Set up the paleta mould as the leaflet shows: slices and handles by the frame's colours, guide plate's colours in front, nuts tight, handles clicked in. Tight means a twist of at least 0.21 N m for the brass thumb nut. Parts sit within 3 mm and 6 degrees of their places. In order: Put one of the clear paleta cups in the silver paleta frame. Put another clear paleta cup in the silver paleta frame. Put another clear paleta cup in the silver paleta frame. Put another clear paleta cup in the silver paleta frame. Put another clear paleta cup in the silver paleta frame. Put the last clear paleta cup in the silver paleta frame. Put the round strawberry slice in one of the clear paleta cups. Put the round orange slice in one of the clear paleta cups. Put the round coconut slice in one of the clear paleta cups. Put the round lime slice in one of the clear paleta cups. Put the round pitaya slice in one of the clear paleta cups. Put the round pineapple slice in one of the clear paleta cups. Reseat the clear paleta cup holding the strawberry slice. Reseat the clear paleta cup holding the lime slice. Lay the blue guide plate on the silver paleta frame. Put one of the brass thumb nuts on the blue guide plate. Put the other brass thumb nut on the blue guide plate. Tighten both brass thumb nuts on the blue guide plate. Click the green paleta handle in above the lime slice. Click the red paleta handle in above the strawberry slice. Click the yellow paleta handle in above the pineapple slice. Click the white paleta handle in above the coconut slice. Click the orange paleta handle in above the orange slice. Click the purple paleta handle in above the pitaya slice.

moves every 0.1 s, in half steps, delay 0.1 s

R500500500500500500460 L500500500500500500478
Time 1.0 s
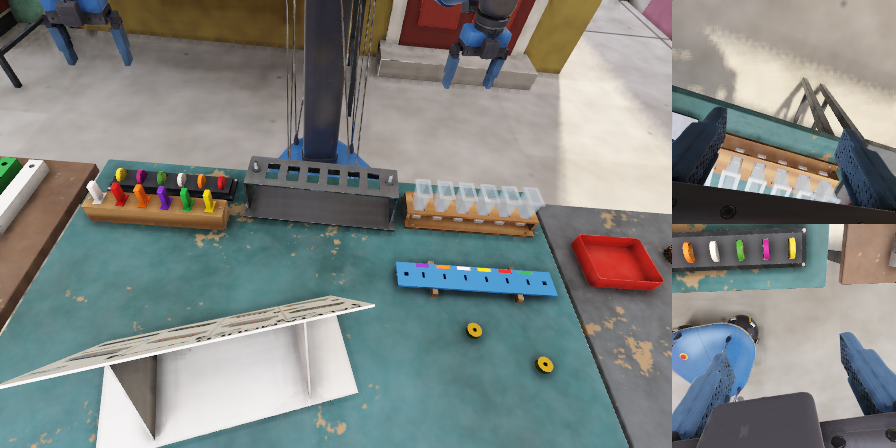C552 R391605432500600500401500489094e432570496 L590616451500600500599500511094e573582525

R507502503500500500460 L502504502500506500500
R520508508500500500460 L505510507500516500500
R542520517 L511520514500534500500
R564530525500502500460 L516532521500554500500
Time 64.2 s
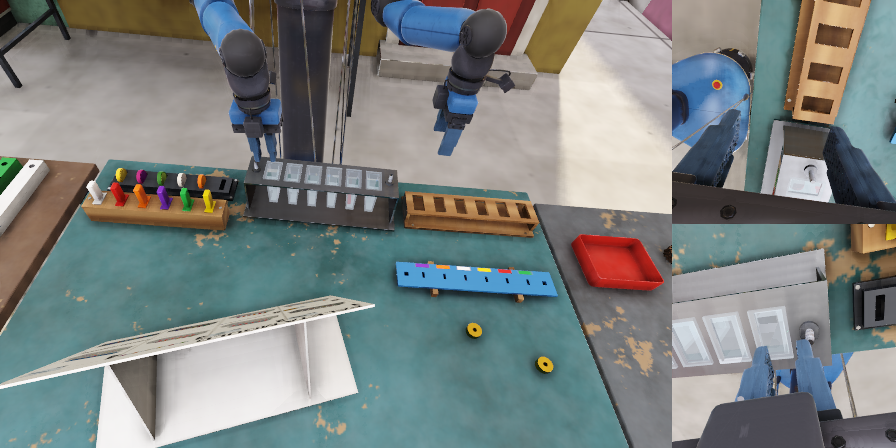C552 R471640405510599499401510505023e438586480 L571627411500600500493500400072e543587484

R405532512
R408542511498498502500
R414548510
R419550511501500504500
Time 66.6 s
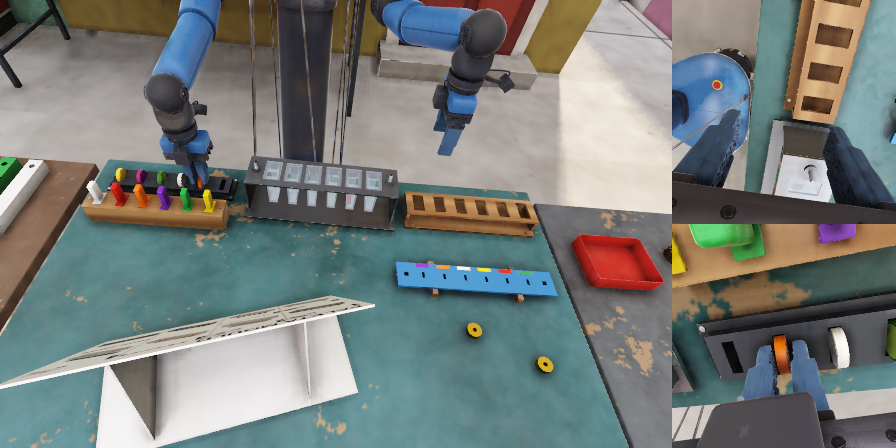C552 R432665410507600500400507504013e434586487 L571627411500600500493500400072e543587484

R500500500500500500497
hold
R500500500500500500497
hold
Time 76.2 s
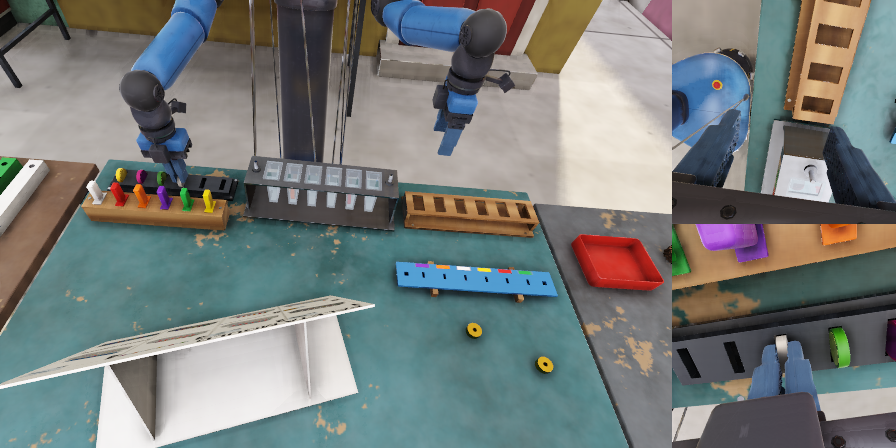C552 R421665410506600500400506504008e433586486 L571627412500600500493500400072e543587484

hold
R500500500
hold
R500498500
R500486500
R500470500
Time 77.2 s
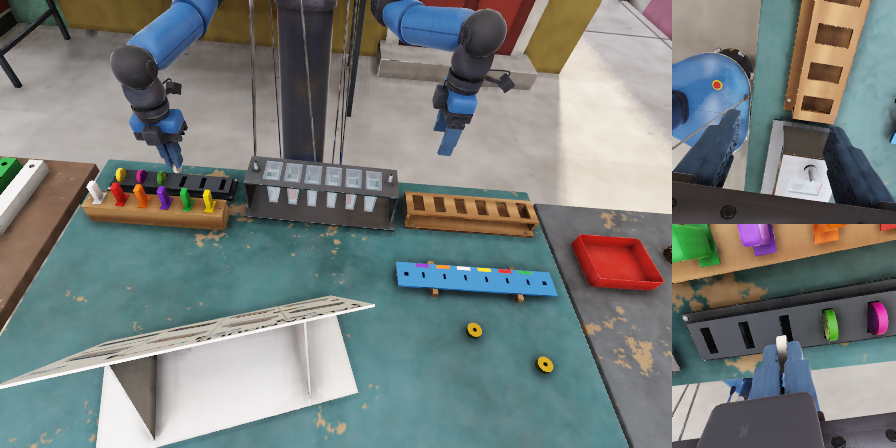C552 R421650410506600499400506504007e434587488 L571627411500600500493500400072e543587484

R544426494502500498500
R562444493
R581464489
R595482486500500498500
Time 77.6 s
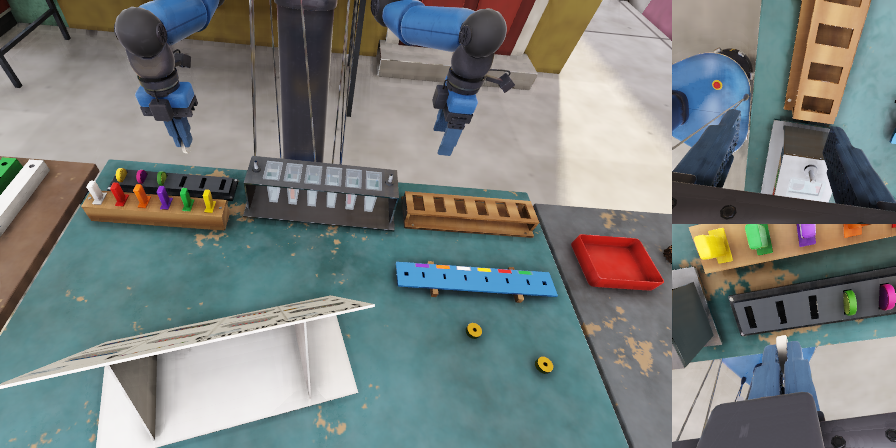C552 R435635408507600500400507504007e434587488 L571627412500600500493500400072e543587484

R599494488499502496500
R601498487
R601500487
R601500487501500496500
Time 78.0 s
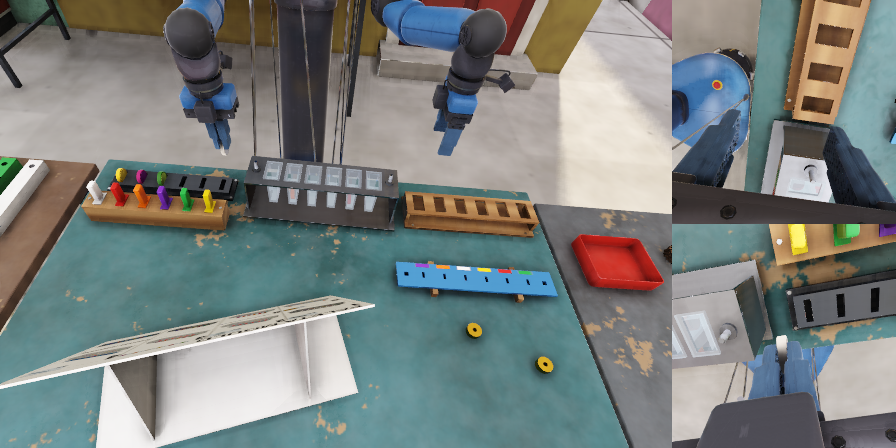C552 R454634406508600499400508505007e435586485 L571627412500600500493500400072e543587484

R601500487
R601500487499502496500
R601500487499502496500
R601500487
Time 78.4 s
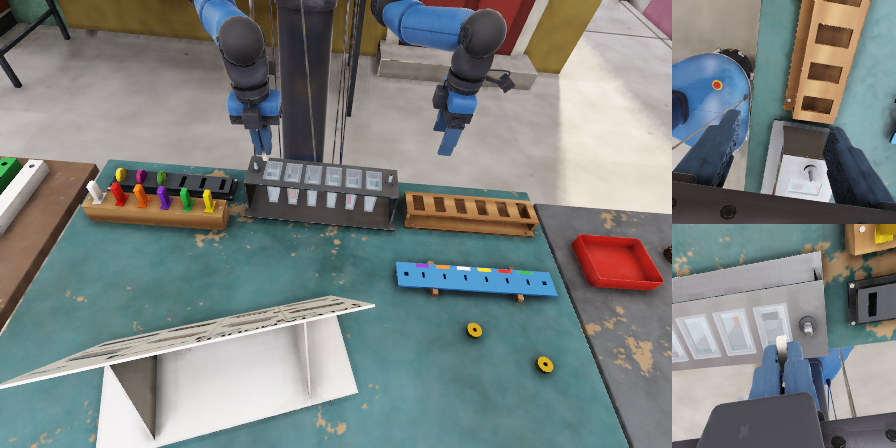C552 R479634403510600500401510506007e441585476 L571627411500600500493500400072e543587484

R597500488499502496500
R588500490
R564500492
R540498495
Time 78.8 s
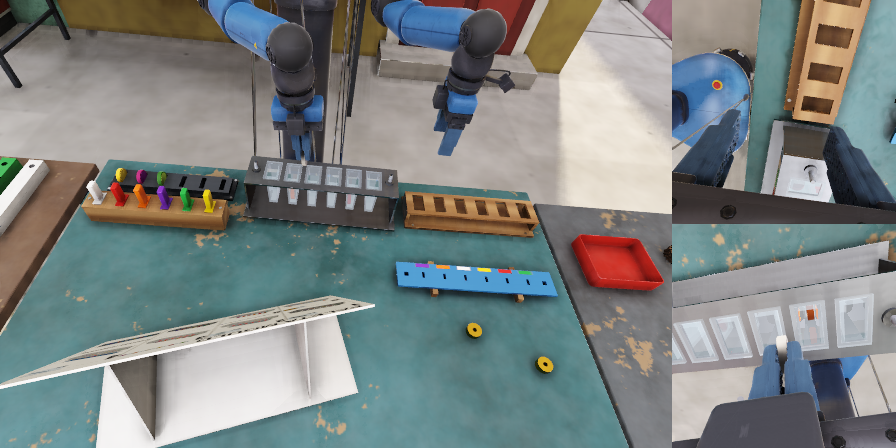C552 R497634401511599499401511507007e447583470 L571627411500600500493500400072e543587484

R518498497
R506500499500500498500
hold
hold
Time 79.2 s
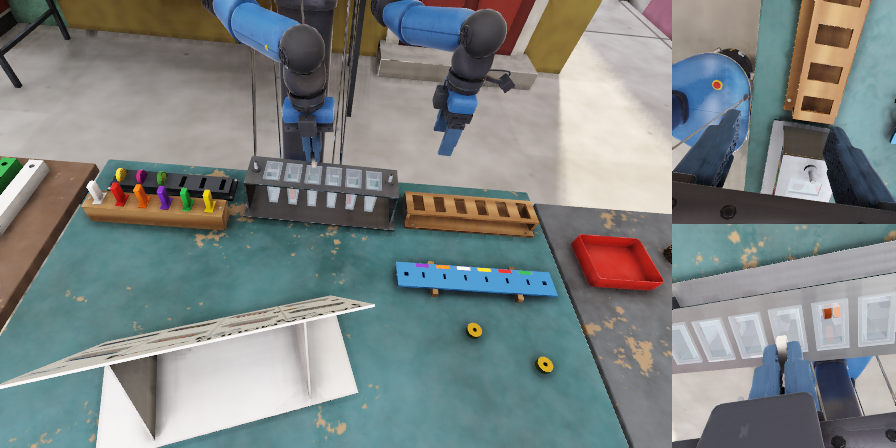C552 R500634401512599499401512507007e449582467 L571627412500600500493500400072e543587484

R500512500
R500526500
R500536502
R500540500
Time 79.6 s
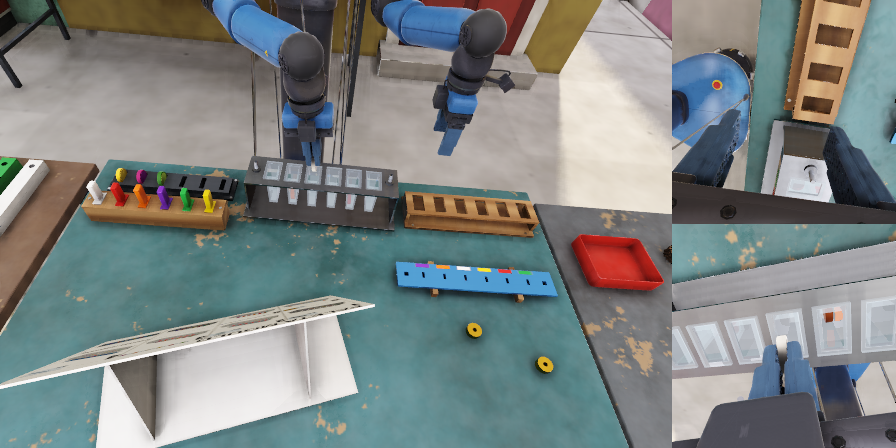C552 R501638401512599499401512507007e449582468 L571627412500600500493500400072e543587484

R500536500
R500528500500500498508
R500516500
hold
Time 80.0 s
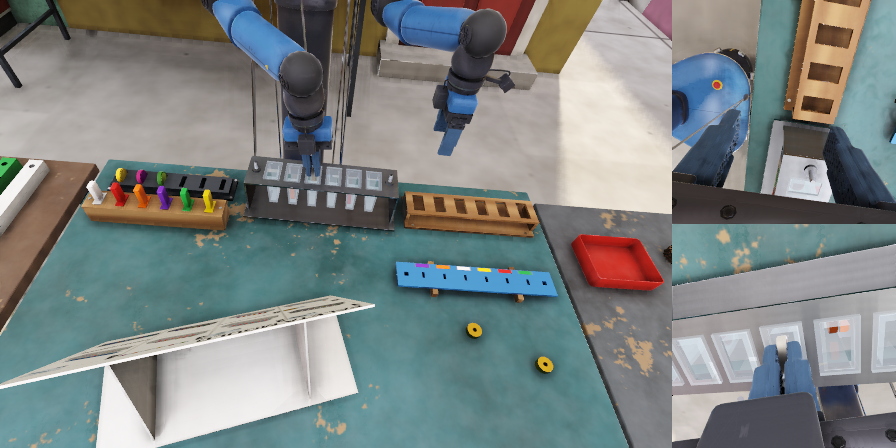C552 R501645401512599499401512507007e449582468 L571627411500600500493500400072e543587484

hold
hold
hold
hold
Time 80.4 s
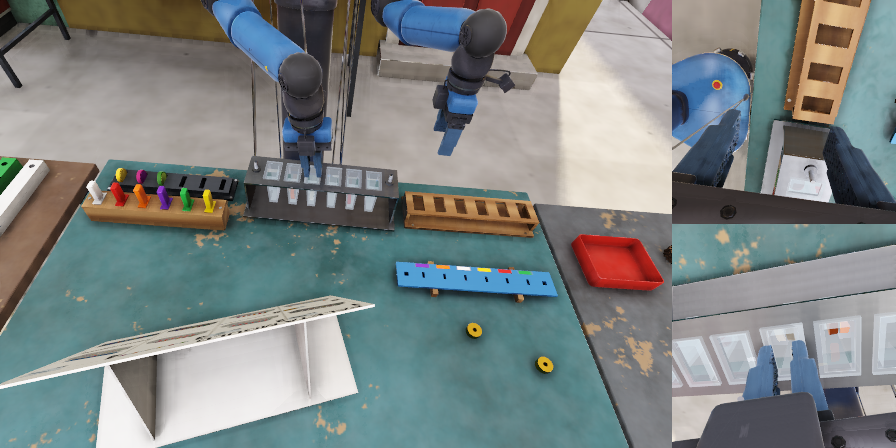C552 R501646401513599499401513507015e449582468 L571627412500600500493500400072e543587484

hold
hold
hold
hold
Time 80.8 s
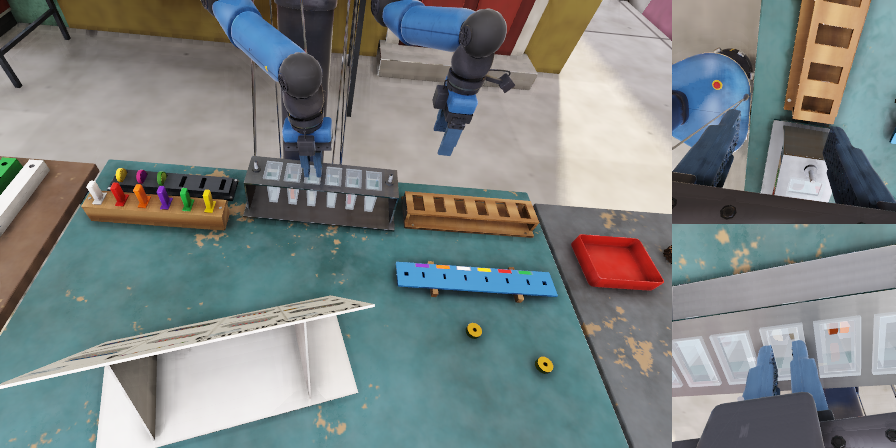C552 R501646401513599499401513507015e449582468 L571627411500600500493500400072e543587484

hold
hold
hold
R500486500
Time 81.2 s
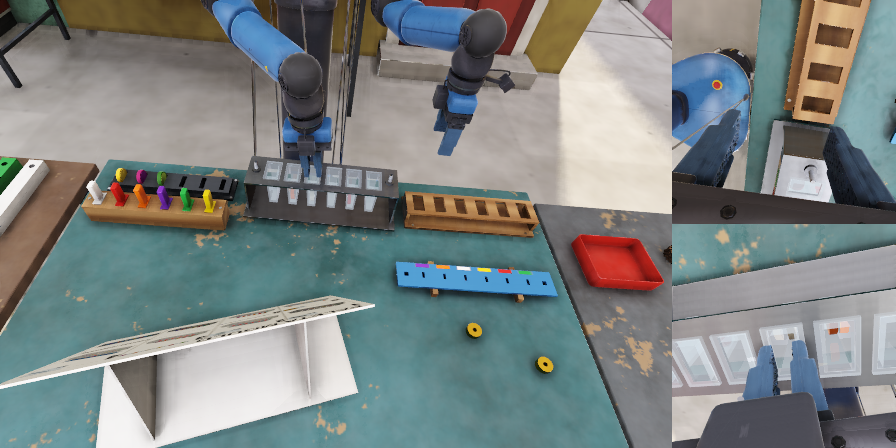C552 R501646401513599499401513507015e449582468 L571627412500600500493500400072e543587484

R496474501500500500507
R482470503
R467474506500500502500
R440486507
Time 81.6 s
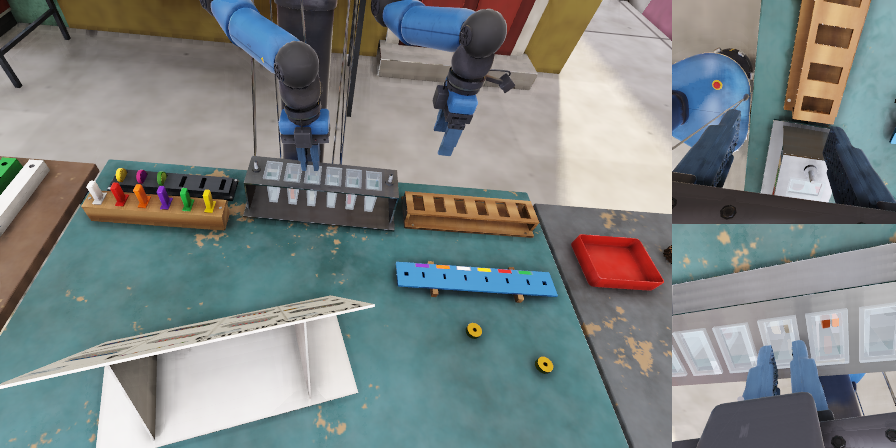C552 R497640401512599499401512507017e447583470 L571627411500600500493500400072e543587484

R418496509
R406502511500498502500
R403502512
R401506512
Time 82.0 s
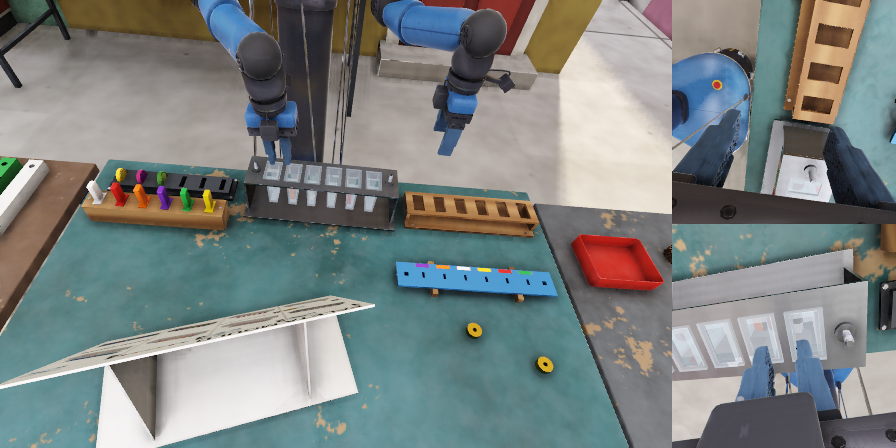C552 R477639403512599499401512506022e440585477 L571627412500600500493500400072e543587484

R401510512501500504500
R402514510
R402518510
R402524510498498502500
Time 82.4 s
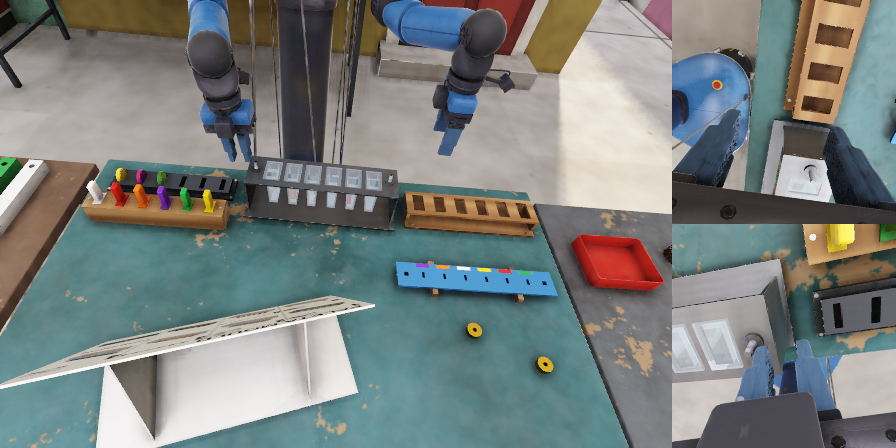C552 R455642406510599500401510506022e435586485 L571627412500600500493500400072e543587484

R405528512499498504500
R405530512
R406532511501500504500
R406534509
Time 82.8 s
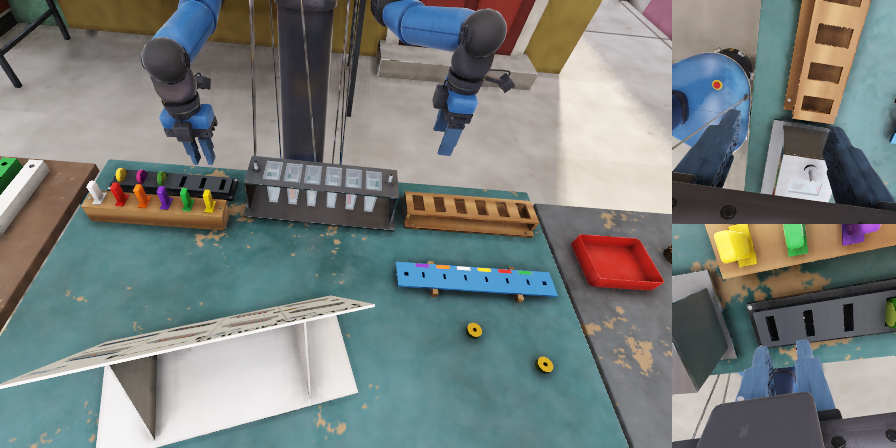C552 R434649408509600500401509505022e434587488 L571627412500600500493500400072e543587484

R406534509501498504500
R408530509
R416528508
R438522505498500502500
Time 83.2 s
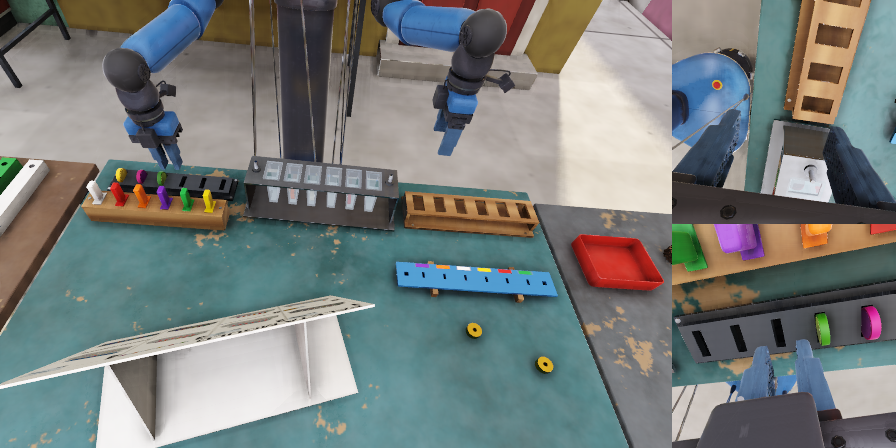C552 R414656410508600500400508504022e433586486 L571627411500600500493500400072e543587484

R462512503
R482504501
hold
R500500500500500502500
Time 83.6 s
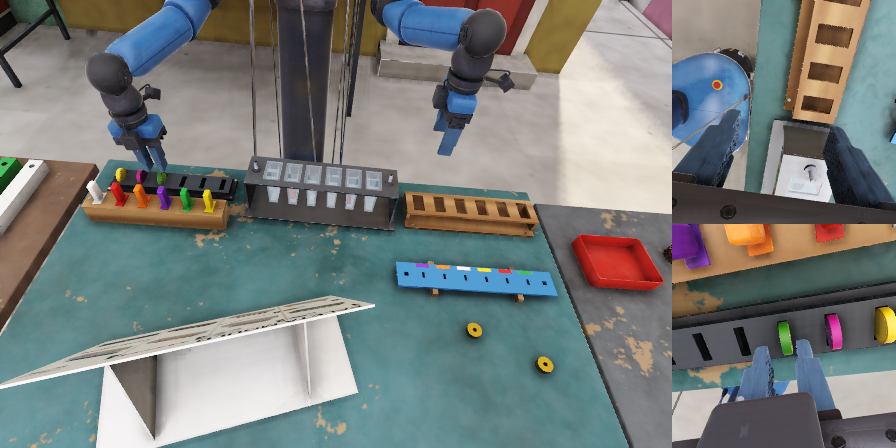C552 R409657411507600500400507504022e432586485 L571627412500600500493500400072e543587484

hold
R502502500
R500514500
R500526500
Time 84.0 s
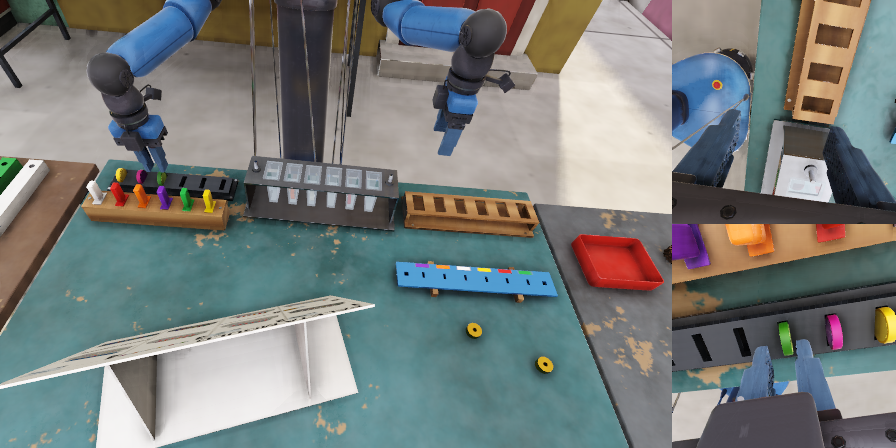C552 R409658411507600500400507504022e432586485 L571627412500600500493500400072e543587484

R500532500
R500530500
R500516500
R500504500
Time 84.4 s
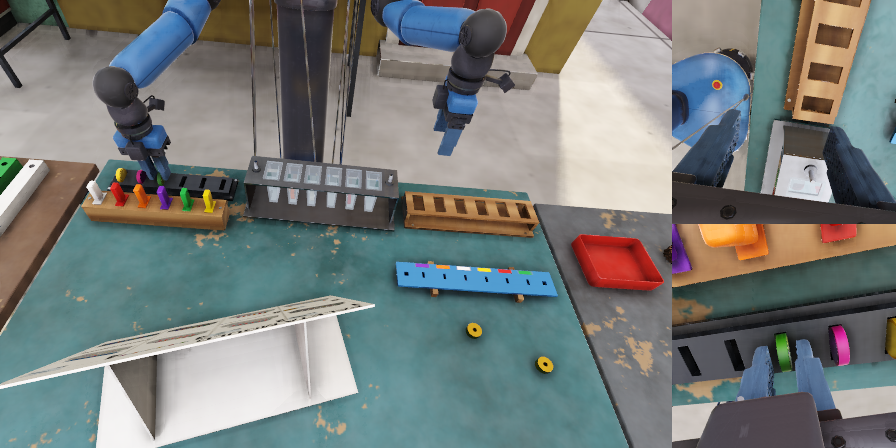C552 R409665411507600500400507504022e432586483 L571627411500600500493500400072e543587484

hold
R500500500500500500497
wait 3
R500498500
hold
hold
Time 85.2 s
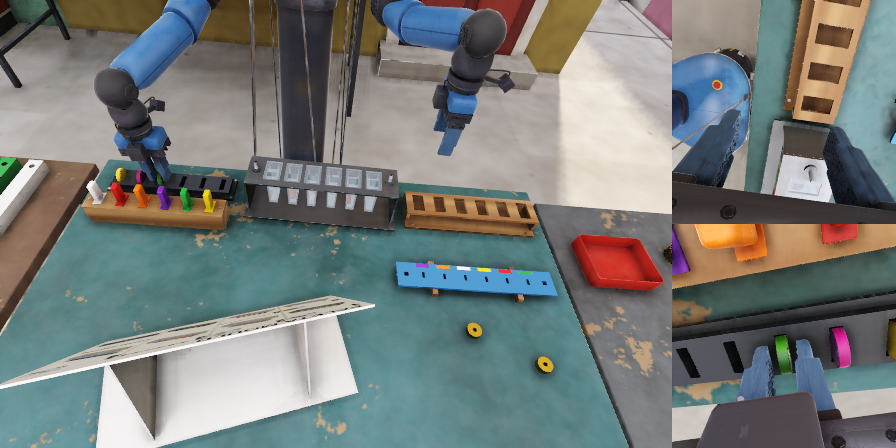C552 R409665411507600500400507504022e432586483 L571627411500600500493500400072e543587484

R500500500500500500497
hold
R500500500500500500497
hold
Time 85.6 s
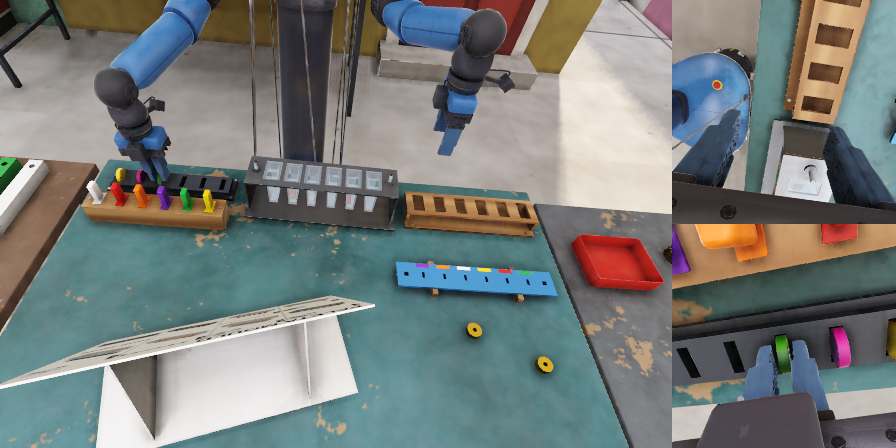C552 R409665411507600500400507504016e432586483 L571627412500600500493500400072e543587484

R500500500500500500497
hold
R500498500500500500497
hold
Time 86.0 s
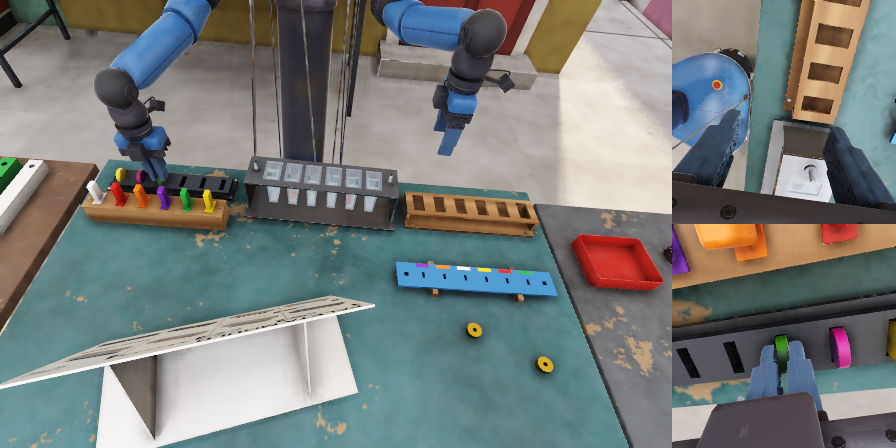C552 R409665411507600500400507504008e432586483 L571627412500600500493500400072e543587484

hold
hold
hold
R500486500
R500468500
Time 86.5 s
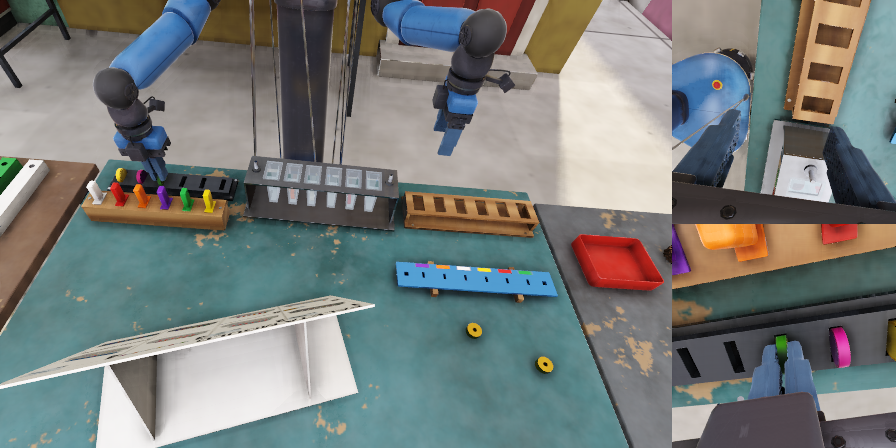C552 R409664411507600500400507504008e432586483 L571627411500600500493500400072e543587484

R500442502
R502420502
R512410500
R526412497
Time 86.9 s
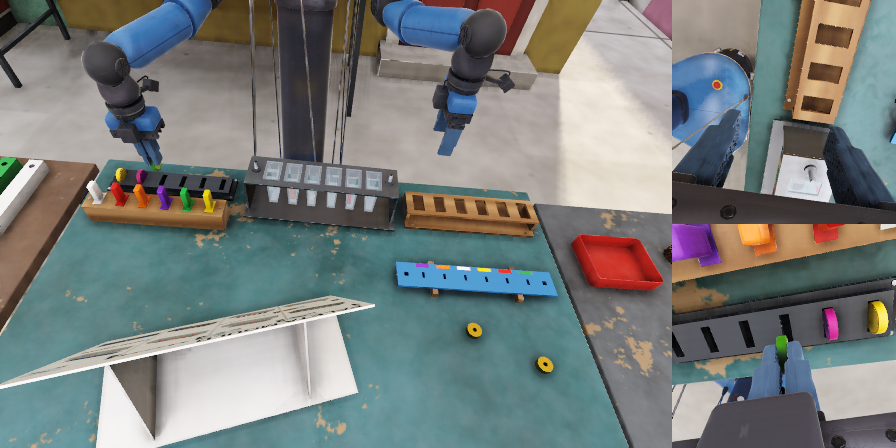C552 R410647411506600499400506504008e433586486 L571627412500600500493500400072e543587484

R546426496
R566446494
R584468491502500498500
R596484490
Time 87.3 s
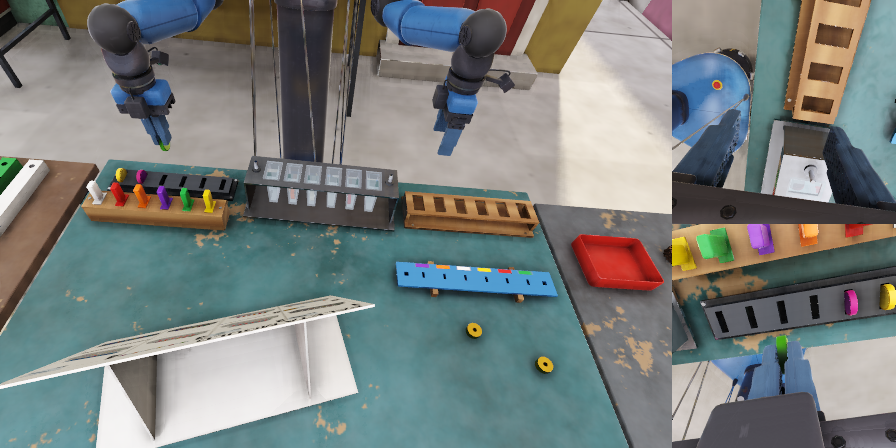C552 R421635409506600499400506504008e434586487 L571627412500600500493500400072e543587484

R602494489
R604498489500500498500
R604500489499502496500
R602500489
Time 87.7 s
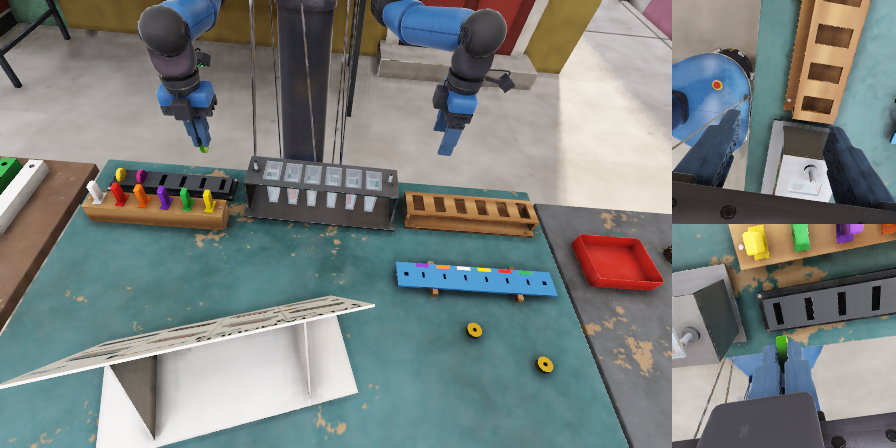C552 R446634407507600500400507505008e435586486 L571627412500600500493500400072e543587484

R602500489
R604500489
R604502489499500496500
R603500487
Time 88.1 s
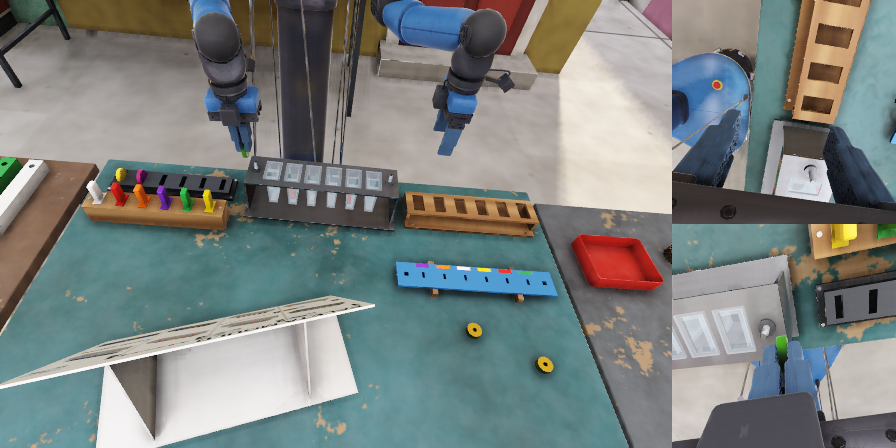C552 R466634405508600500400508505008e437586482 L571627412501600500493500400072e543587484

R602500489
R602500489500502498500
R604500489
R604500489501500496500
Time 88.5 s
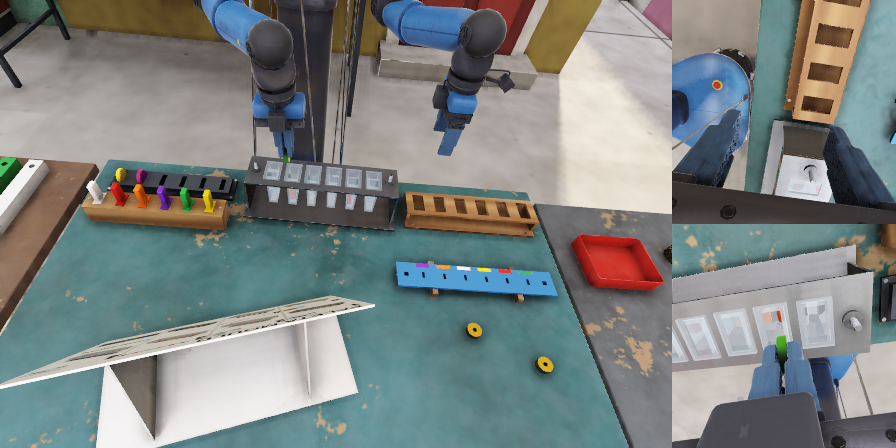C552 R491634403509600499401509506008e445584471 L571627412500600500493500400072e543587484

R604500489
R601500487500502498500
R601498487
R602498489500500498500
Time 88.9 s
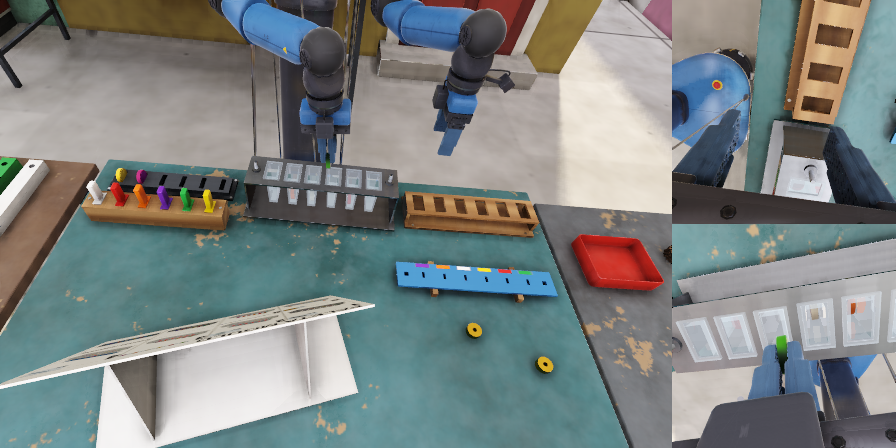C552 R511635400510599500401510507008e454581464 L571627411501600500493500400072e543587484

R598498490499500496500
R590500489
R566500492
R540498497
